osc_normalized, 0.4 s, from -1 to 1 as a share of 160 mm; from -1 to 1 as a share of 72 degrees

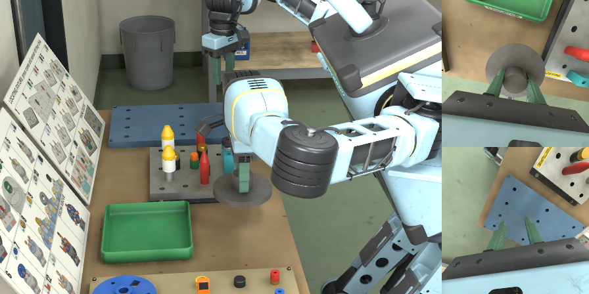R 388 -276 137, 0 0 -100, 72 69 0, 38. L 386 152 79, 0 0 -100, 0 -100 0, 44. Base. Camera 541 1476 855, -7 -88 -46, -100 9 0

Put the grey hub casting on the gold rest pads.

[0.000, 0.000, 0.000, 0.000, 0.000, 0.000, 0.30, 0.220, -0.457, 0.286, 0.000, 0.000, 0.000, 0.39, 0.000, 0.000, 0.000]
